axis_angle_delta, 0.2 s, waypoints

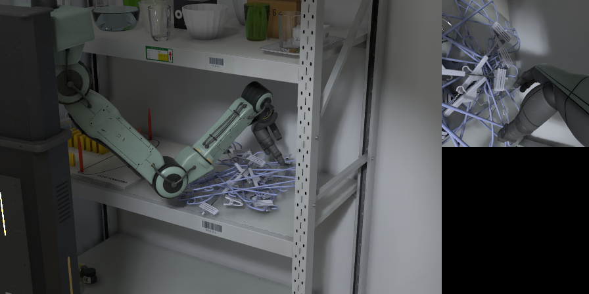R 630 -351 127, 23 -40 -89, 79 61 -7, 101, tips 19 -4 149, 30 116 150, 8 116 150, -13 49 80. Base. Camera -1274 -1101 901, 84 41 -35, 44 -90 -1

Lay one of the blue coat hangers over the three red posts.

position: 0.6 -0.6 -2.0; thumb: 0.0 0.0 0.0; index: 0.0 0.0 0.0; middle: 0.0 0.0 0.0; ring: 0.0 0.0 0.0
base: 0.0 0.0 0.0
